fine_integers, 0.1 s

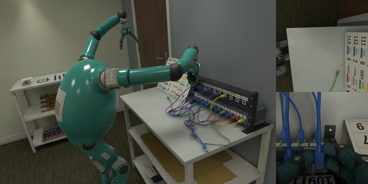R 613 -319 962, 9 6 -99, 11 99 7, 12, tips 0 -19 145, 12 8 147, -12 11 146. L 457 206 1234, 17 5 -98, 95 -27 15, 126, tips 0 75 145, 12 -74 147, -12 -74 147. Base. Camera -367 -1173 1413, 49 80 -35, 82 -56 -11
61286,-31944,96163,1790,30456,1002,1157,0,-1901,14523,1152,798,14715,-1151,1132,14628,45672,20625,123428,24440,18521,2646,12610,0,7514,14544,1152,-7403,14656,-1151,-7404,14656,0,0,0

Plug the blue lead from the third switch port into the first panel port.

61369,-32039,96151,1795,30454,993,0,0,-264,13915,1152,-260,14111,-1152,-150,14138,45683,20610,123425,24442,18521,2647,12610,0,7514,14544,1152,-7403,14656,-1152,-7404,14656,12,-6,1
